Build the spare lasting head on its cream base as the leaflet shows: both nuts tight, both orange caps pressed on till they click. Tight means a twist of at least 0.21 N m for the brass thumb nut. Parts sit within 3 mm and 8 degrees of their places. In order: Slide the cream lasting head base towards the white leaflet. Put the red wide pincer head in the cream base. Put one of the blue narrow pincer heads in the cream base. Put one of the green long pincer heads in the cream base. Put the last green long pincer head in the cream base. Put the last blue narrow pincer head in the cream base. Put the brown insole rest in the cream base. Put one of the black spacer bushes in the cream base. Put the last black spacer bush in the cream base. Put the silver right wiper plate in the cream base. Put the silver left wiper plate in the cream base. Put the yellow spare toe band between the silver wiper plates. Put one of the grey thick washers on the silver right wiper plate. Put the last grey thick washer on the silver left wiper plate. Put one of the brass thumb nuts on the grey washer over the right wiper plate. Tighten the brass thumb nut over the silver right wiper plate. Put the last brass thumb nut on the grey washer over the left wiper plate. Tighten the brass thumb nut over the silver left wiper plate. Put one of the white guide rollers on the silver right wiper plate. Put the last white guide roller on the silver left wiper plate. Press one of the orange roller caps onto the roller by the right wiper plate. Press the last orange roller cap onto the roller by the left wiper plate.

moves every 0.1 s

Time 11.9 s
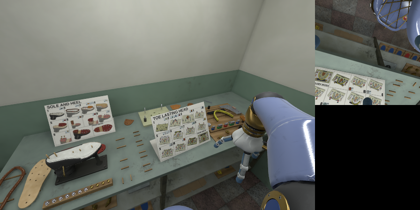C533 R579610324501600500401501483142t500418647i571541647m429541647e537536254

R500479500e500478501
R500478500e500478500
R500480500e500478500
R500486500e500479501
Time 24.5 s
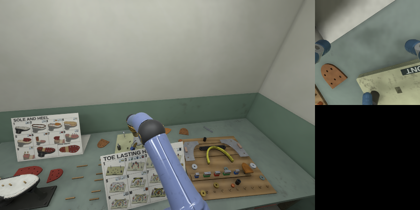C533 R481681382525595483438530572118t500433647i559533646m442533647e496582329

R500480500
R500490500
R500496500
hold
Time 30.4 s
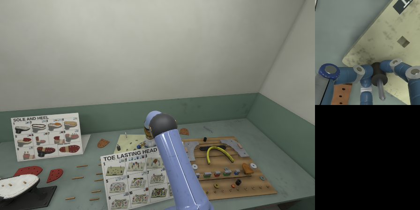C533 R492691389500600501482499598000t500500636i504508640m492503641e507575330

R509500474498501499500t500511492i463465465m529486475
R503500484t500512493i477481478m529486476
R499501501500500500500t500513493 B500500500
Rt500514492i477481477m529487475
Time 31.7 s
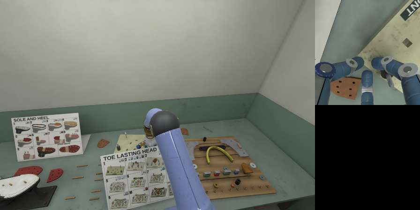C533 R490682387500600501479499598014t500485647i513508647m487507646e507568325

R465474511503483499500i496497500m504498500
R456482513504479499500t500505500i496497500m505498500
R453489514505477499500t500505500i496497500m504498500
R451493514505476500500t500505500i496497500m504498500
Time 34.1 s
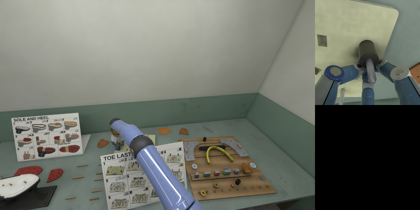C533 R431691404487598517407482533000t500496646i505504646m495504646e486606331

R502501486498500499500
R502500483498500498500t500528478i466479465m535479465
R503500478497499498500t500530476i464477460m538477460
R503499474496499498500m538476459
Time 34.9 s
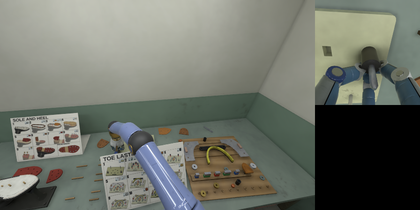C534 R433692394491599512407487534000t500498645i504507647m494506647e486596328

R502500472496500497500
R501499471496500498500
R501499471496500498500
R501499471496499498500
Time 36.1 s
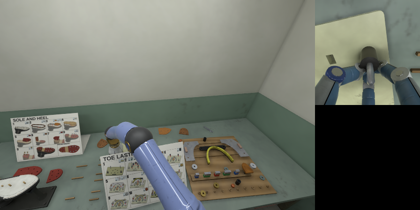C534 R437692377497600504406496534000t500498645i504507647m494505647e486586323

hold
R495499496
R494499504
R494494509
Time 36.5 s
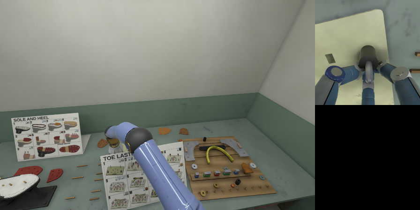C533 R436692378497600503406497534000t500497646i504505647m494505647e485588325

R495487512
R500472510
R506459506
R521465508499500500500
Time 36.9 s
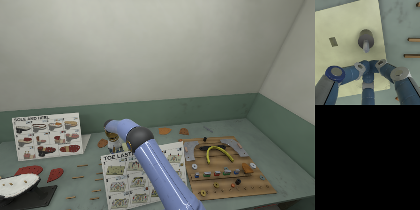C533 R436681382497600503406496534000t500497645i504506647m494505647e487585325

R537480514
R547492519499500499500
R551496520
R551498519499500499500
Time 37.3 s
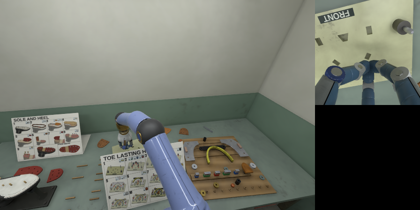C533 R451676388498600502406497534000t500497645i504506647m494505647e497578327

R551499520
R551499520499500499500
R550499519
R550500519499500499500
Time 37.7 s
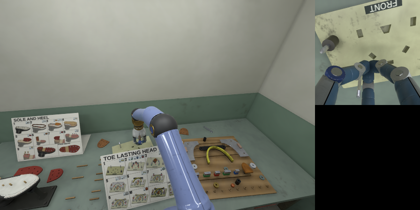C533 R472675396498600501406498534000t500497645i504506647m494505647e508576331

R546502517
R532508512
R518512507
R507509503
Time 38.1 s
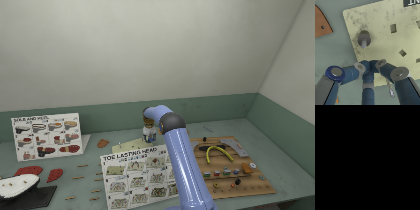C533 R489678402499600500406499534000t500497645i504506647m494505647e515578335

hold
hold
hold
R500510500500501499500
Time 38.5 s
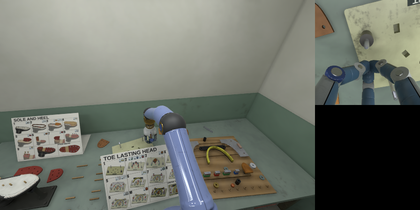C533 R489679403499600500406499534000t500497645i504506647m494505647e515579335

R501520499
R501526499
R501524499
R501519496
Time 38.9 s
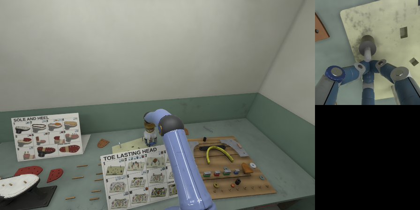C533 R490688402500600500406500535000t500497645i504506647m494505647e514583337

R501513493
R502506488
R502502486
R502500483
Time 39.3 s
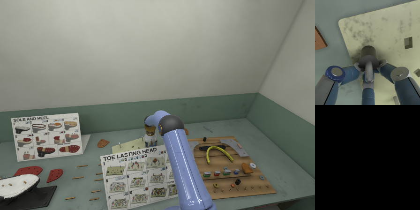C533 R491692399500600501406499535000t500498645i504506647m494505647e514582336

R502500479
R503500474
R503500472
R503500472
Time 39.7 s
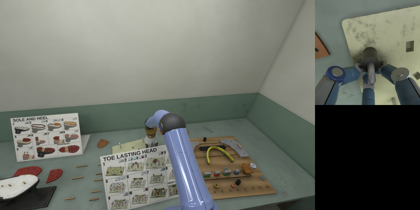C534 R492692394500600502406499535000t500498645i503508647m494505647e515577333

R502500472
R502500473
R502500474e496489492
R501500479
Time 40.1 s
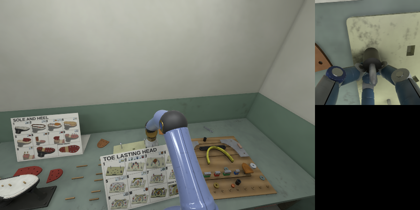C534 R493692388500600502406499535000t500499645i502509646m493505647e515573330

hold
hold
hold
R499500498
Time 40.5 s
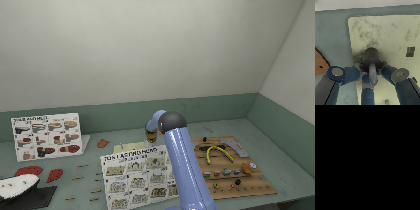C534 R493692386500600501406499535000t500499645i502509646m493504647e514573330

R498499505
R498494510i467473460
R498487513
R498475509
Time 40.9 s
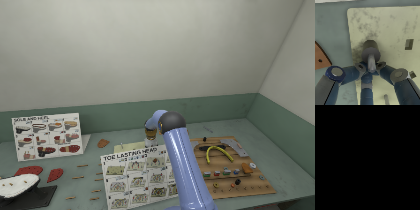C533 R492691390500600500406500535000t500498645i500507646m492503647e514575332

R499466503
R500468500
R501477500
R500488500
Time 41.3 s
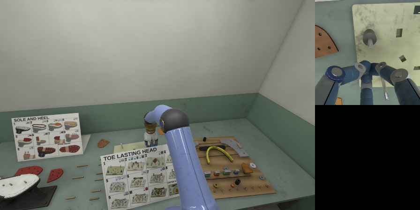C533 R492678391500600500406500535000t500498645i500508646m492503647e516569328

R500495500
hold
hold
R505491501500501500500
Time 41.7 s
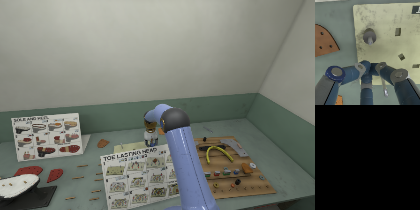C533 R492677391500600500406500535000t500498645i500508646m492503647e516568328

R512482503500503500500t500529476i468474461m539479459
R526478507500506500500t500517486i479481476m529485474
R539481512500510500500t500491498i505496495m502501494
R550486514499512500500t500476501i526508501m482513500
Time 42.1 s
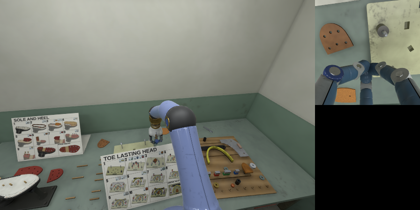C533 R499670393500600500409500540000t500496645i500507645m492502647e521565326

R553491515499513500500t500473502i526512502m479515501
R553496515500513500500i522510504
R554499515500513500500
R555499512500514500500
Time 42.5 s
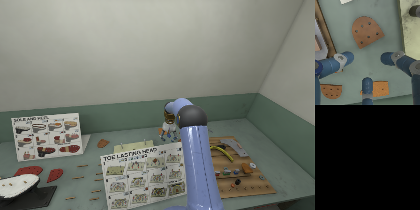C533 R524667400499600500419500559047t500468647i527516647m472516647e530566329

R555500508500514499500t500499500
R555500502500515499500
R555500497500516500500
R554499489500516500500
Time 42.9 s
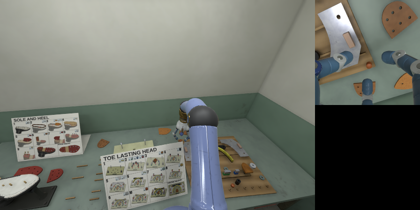C533 R547667401500600499434500575050t500467647i528516647m471516647e539567329

R552499482500516500500
R549499474501516499500
R545500469500515499500
R540500463500515500500
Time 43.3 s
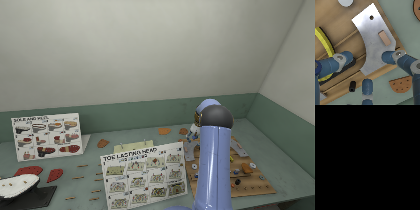C533 R567667392500600500452500588050t500467647i528516647m471516647e547562324

R537500459500514500500
R533500456499513500500
R531500455499513500500
R529501457499513500500
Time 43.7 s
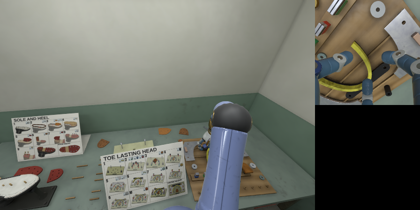C533 R582667374500600500471499596050t500467647i528516647m471516647e552555315

R528502459499512500500
R526505461499511500500
R524508465499510500500
R518511474500507499500
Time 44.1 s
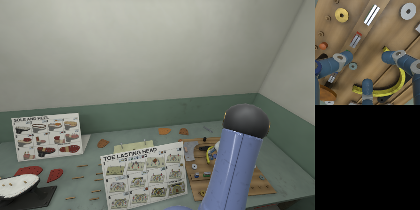C533 R593669358499600500486500599050t500467647i528516647m471516647e556552309

R511512483500505499500
R505508491
R502503497
hold
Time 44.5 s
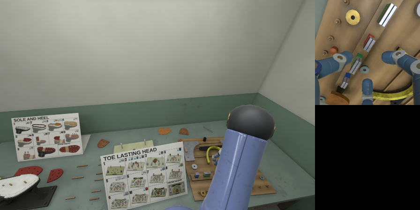C533 R596672353500600500491500600050t500467647i528516647m471516647e558552309

hold
R496508501t500505500i496498500m505497500
R493517502t500505499i494496498m506497498
R491527503t500502500i498499500m502499500
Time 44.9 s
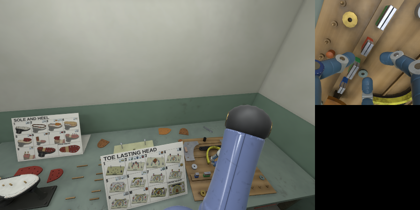C533 R594677354500600500491500600041t500471646i524514646m475514646e558554311

R491531503499501500500t500503499i496498499m503498499
R494528501t500508498i490495497m509495497
R498520501t500502499i497499499m502499499
R500510500501500500500t500498501i503501501m498501501
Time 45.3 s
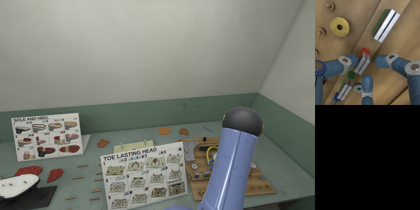C533 R592687354500600499492501600031t500475645i519511645m480512644e560559317

R500503500i506503502
Rt500498501
Rt500502500i498499500m501499500
Rt500505500i496498500m504498500
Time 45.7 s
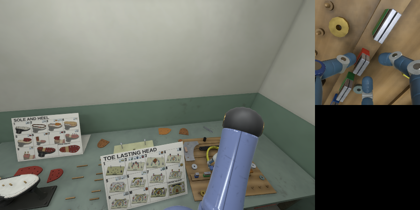C533 R592688354500600500492500600037t500473646i523513646m476513646e561560317

hold
Rt500505500i496498500
Rt500505500i496498500m504498500
Rt500505500i496498500
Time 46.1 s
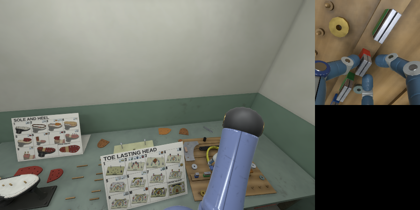C533 R592688354500600500492500600027t500479647i518511646m481511646e561560317

Rt500499500i496498500m504498500
Ri496498500m504498500
Ri496497500m504498500
Ri496497500m504498500
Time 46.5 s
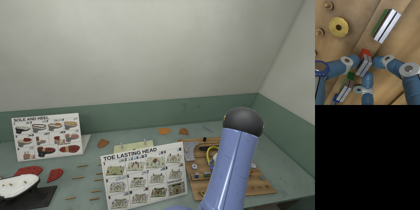C533 R592688354500600500492500600022t500478647i514508647m485509646e561560317

Ri496497500m504498500
Ri496498500m504498500
Ri496498500m504497500
Rm504497500
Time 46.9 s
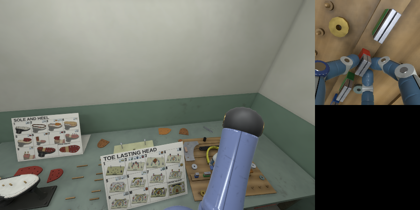C533 R592688354500600500492500600015t500478647i509505647m489506646e561560317

Rt500505499i495497498m504497498
Rt500511496i488493492m511494493
Rt500517493i482489487m517490488
Rt500517492m516490488
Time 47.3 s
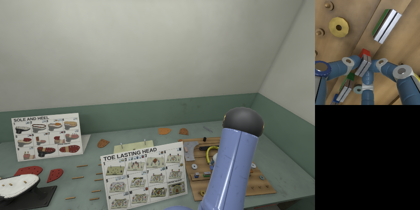C533 R592688354500600500492500600006t500480646i505504645m494504644e561560317

hold
Ri484490488m515491489
hold
hold
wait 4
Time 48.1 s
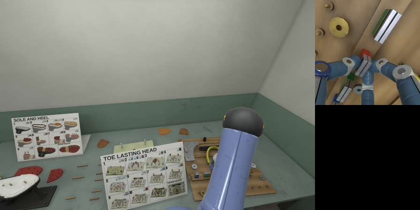C533 R592688354500600500492500600006t500481646i505504645m494504644e561560317

R500490501
R499481502
R497474506
R494473513
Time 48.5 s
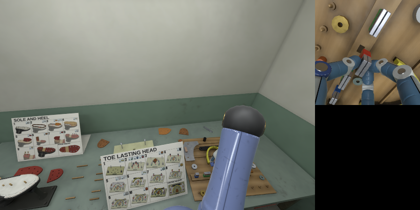C533 R591680356500600500492500600006t500481646i505504645m494504644e558556314

R489476528
R484482542499499500500
R480490549
R479495550500499500500e487518524
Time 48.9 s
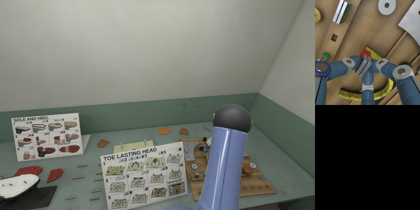C533 R584673373500600499491501600006t500481646i505504645m494504644e553558318

R476498550e487520524
R473499548501499500500e487521523
R467500544501498500500e485519521
R461500537
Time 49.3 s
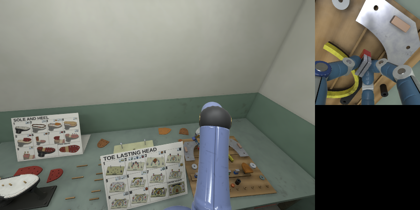C533 R572673392500600499489501599006t500481646i505504645m494504644e547566328

R455499530500499500500
R451499524500499500500
R448500518
R447500512500498500500
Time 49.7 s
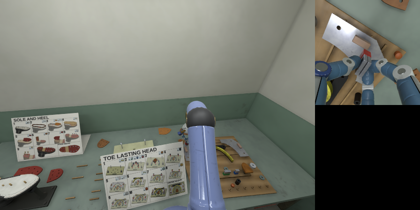C533 R554673401500600498488502599006t500481646i505504645m494504644e538571332

R446499507
R445499503
R445499500501499501500
R446499499500498501500
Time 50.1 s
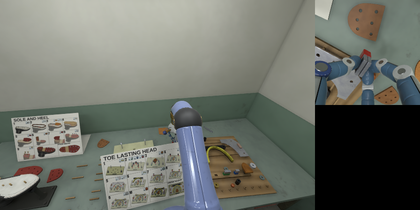C533 R529673403500600499486501599006t500481646i505504644m494504644e527571332

R447499498
R446500498500499500500
R445500498500499500500
R445500498
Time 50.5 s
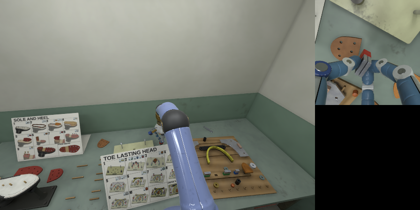C533 R509673402500600498484502599006t500481646i505504644m494504644e516572331

R445500499500498500500
R445499499
R447500498
R448502498500499501500
